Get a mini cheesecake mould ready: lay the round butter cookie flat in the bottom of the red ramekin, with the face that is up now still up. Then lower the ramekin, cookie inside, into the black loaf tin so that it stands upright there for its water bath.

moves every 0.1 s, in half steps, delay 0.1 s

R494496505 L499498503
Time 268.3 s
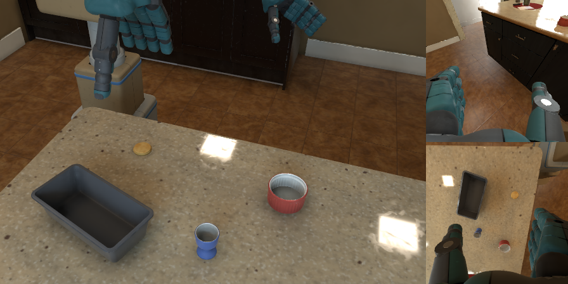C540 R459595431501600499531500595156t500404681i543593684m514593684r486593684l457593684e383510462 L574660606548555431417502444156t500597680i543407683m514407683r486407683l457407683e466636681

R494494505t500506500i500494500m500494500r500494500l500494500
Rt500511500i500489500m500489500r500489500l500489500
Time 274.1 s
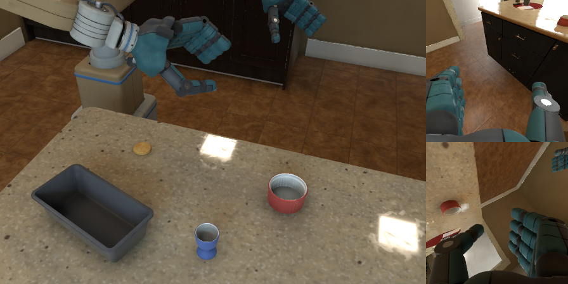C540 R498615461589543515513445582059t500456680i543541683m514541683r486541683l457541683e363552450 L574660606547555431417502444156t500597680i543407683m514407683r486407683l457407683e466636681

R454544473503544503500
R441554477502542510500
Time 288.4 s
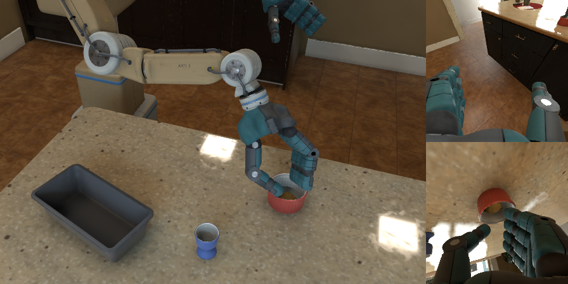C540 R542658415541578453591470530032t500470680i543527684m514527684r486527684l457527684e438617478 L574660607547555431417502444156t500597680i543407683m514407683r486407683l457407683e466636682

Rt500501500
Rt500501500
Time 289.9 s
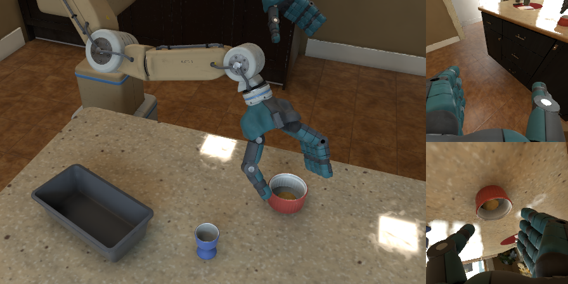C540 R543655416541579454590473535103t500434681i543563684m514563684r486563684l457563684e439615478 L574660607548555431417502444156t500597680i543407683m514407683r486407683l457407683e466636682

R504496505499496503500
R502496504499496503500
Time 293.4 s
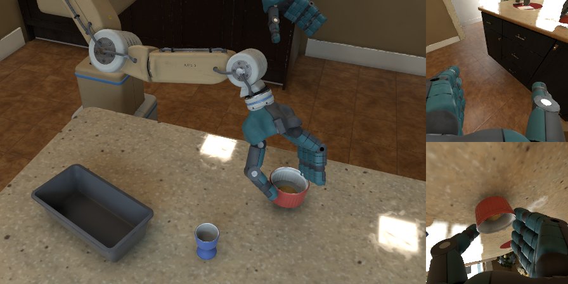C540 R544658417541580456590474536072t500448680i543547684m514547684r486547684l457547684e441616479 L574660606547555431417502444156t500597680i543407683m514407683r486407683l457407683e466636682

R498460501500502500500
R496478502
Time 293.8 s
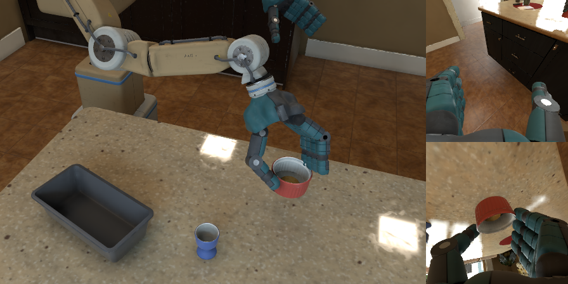C540 R544651417540580455590474535072t500448680i543547684m514547684r486547684l457547684e441613478 L574660607547555431417502444156t500597680i543407683m514407683r486407683l457407683e466636682

hold
R489482501500502500500
R478468499500506500500
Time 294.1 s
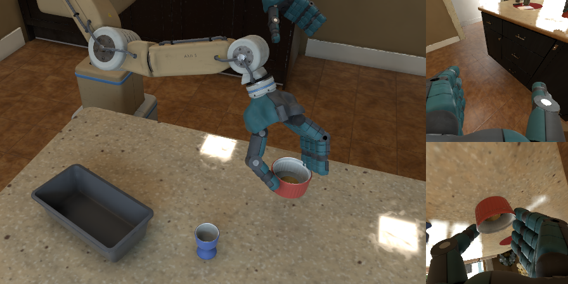C540 R544651417540580455590474535072t500448680i543547684m514547684r486547684l457547684e441614478 L574660606547555431417502444156t500597680i543407683m514407683r486407683l457407683e466636682

R458450495500512500500
R437442492500516500500
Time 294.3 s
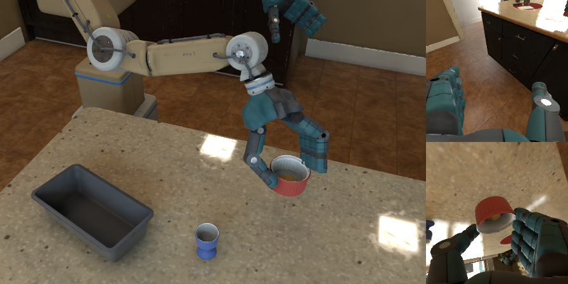C540 R543649417539580455591474533072t500448680i543547684m514547684r486547684l457547684e440614477 L574660606547555431417502444156t500597680i543407683m514407683r486407683l457407683e466636682

R420446488500522500500
R407460485500528500500
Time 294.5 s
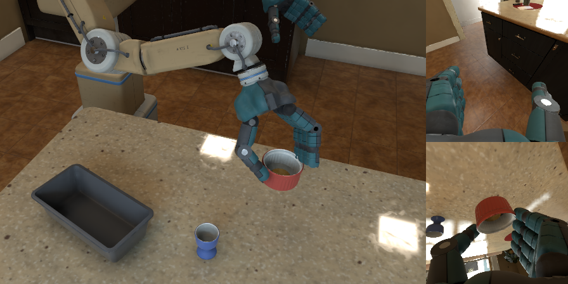C540 R537643416537580452592474528072t500448680i543547684m514547684r486547684l457547684e436614474 L574660606547555431417502444156t500597680i543407683m514407683r486407683l457407683e466636682

R402478483501530502500
R398490483501530502500
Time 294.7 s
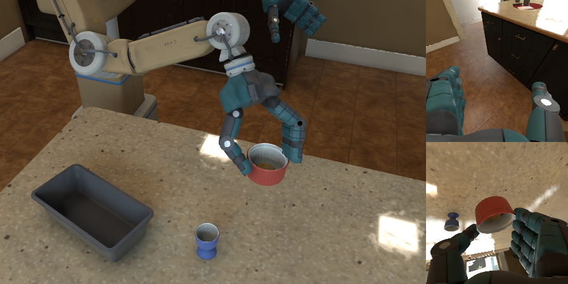C540 R527639415532580449595474519072t500448680i543547684m514547684r486547684l457547684e430615471 L574660607547555431417502444156t500597680i543407683m514407683r486407683l457407683e466636682

R398496483501530502500
R396496484501530502500
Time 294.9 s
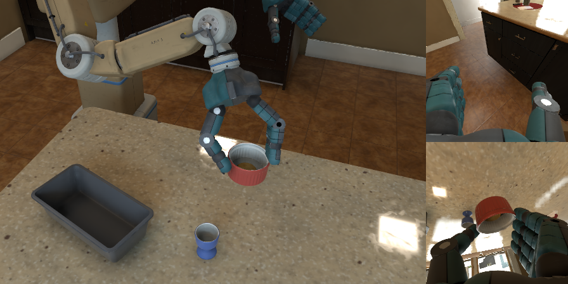C540 R516638413527580446596474509072t500448680i543547684m514547684r486547684l457547684e423616468 L574660607547555431417502444156t500597680i543407683m514407683r486407683l457407683e466636682

R398496483501530502500
R396496484501532502500
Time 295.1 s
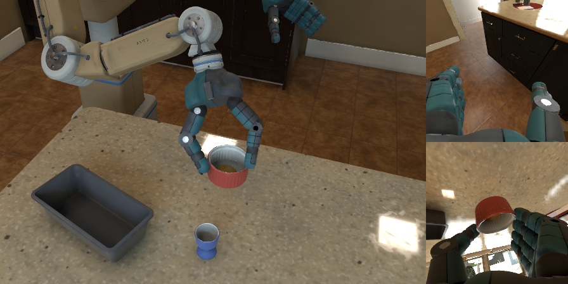C540 R505638411521580443596474498072t500448680i543547684m514547684r486547684l457547684e415616466 L574660606547555431417502444156t500597680i543407683m514407683r486407683l457407683e466636682

R396496484501532502500
R396494484499530503500
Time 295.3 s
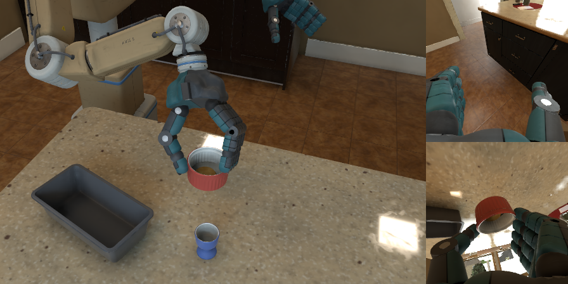C540 R494638409514580442596474487072t500448680i543547684m514547684r486547684l457547684e408615463 L574660606547555431417502444156t500597680i543407683m514407683r486407683l457407683e466636682

R398494483501530502500
R398496483501530502500
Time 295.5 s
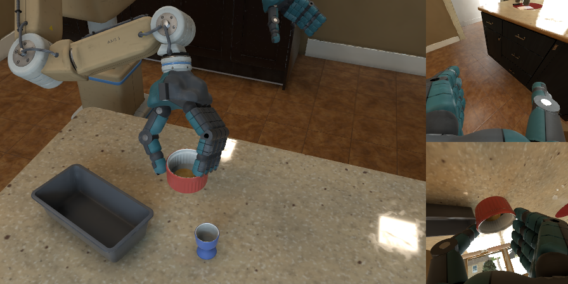C540 R483638407508580440594474477072t500448680i543547684m514547684r486547684l457547684e400612460 L574660606547555431417502444156t500597680i543407683m514407683r486407683l457407683e466636682

R396496484501532502500
R396496484501532502500
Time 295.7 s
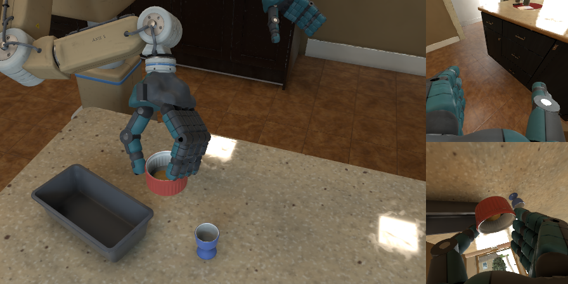C540 R473638405501580440591474467072t500448680i543547684m514547684r486547684l457547684e392608457 L574660606547555431417502444156t500597680i543407683m514407683r486407683l457407683e466636682

R398496485500530500500
R400500484500528500500
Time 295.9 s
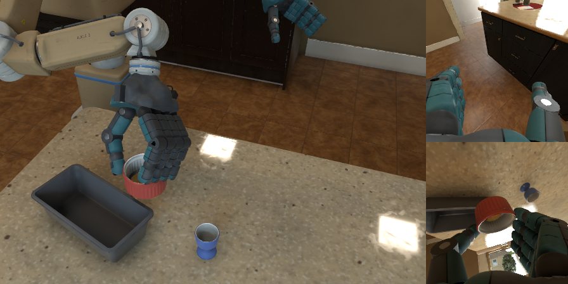C540 R462638403494580440586474457072t500448680i543547684m514547684r486547684l457547684e385603454 L574660606547555431417502444156t500597680i543407683m514407683r486407683l457407683e466636682

R406502486501526502500
R415506488501524502500
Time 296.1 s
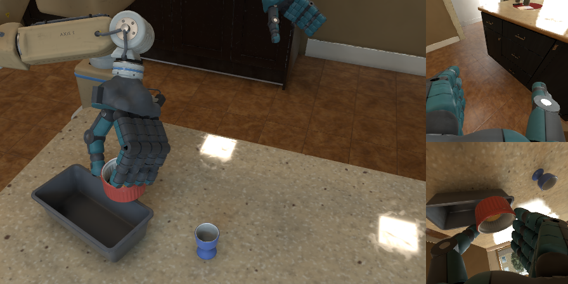C540 R451639401488580441581473448072t500448680i543547684m514547684r486547684l457547684e377596452 L574660606547555431417502444156t500597680i543407683m514407683r486407683l457407683e466636682

R434504491501520502500
R456502496501514502500
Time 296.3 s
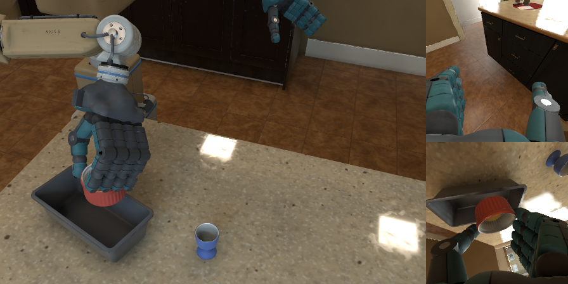C540 R442640400483580442576474441072t500448680i543547684m514547684r486547684l457547684e371589451 L574660606547555431417502444156t500597680i543407683m514407683r486407683l457407683e466636682

R478498499
R492496502500502500500
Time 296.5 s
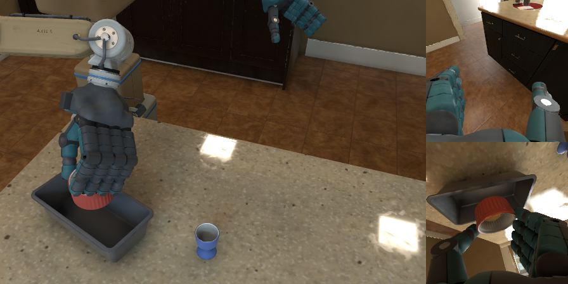C540 R437641399479580443573474437072t500448680i543547684m514547684r486547684l457547684e369586451 L574660606547555431417502444156t500597680i543407683m514407683r486407683l457407683e466636682

hold
hold
